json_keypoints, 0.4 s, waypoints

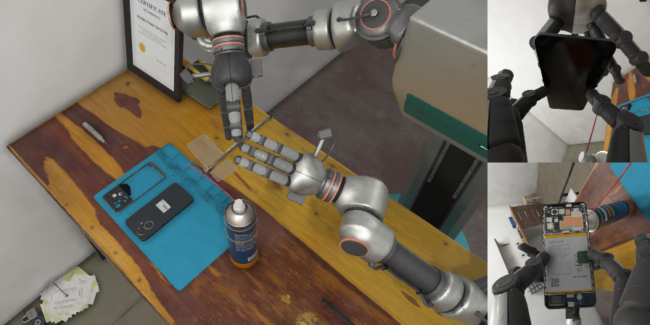R 510 -275 341, 51 61 -60, -43 -42 -80, 53, tips 0 -36 145, 23 91 138, 0 35 147, -23 104 128. L 515 -242 325, 38 -89 26, -44 -42 -80, 53, tips 0 34 145, 23 -82 144, 0 -36 147, -23 -82 144. Camera 865 129 975, -40 -44 -80, -70 71 -4
{"right": {"points": [448.1, -348.2, 412.9, 525.4, -259.4, 369.8, 493.8, -290.2, 311.5], "thumb": [0.0, -36.3, 144.7], "index": [23.0, 91.0, 137.8], "middle": [0.0, 34.6, 147.0], "ring": [-23.0, 103.6, 128.1]}, "left": {"points": [468.7, -135.4, 294.3, 498.9, -257.1, 295.8, 530.7, -226.5, 354.1], "thumb": [0.0, 34.5, 144.6], "index": [23.0, -81.8, 143.8], "middle": [0.0, -36.4, 146.9], "ring": [-23.0, -81.8, 143.8]}}

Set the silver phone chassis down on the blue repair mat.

{"right": {"points": [448.3, -349.1, 413.9, 522.6, -263.5, 364.8, 497.3, -288.3, 318.1], "thumb": [0.0, -17.3, 139.8], "index": [23.0, 91.1, 137.7], "middle": [0.0, 3.6, 137.0], "ring": [-23.0, 104.0, 127.8]}, "left": {"points": [468.3, -136.4, 295.5, 501.6, -255.1, 302.7, 527.1, -230.7, 349.4], "thumb": [0.0, 33.5, 143.6], "index": [23.0, -94.7, 135.3], "middle": [0.0, -23.9, 142.9], "ring": [-23.0, -94.7, 135.3]}}
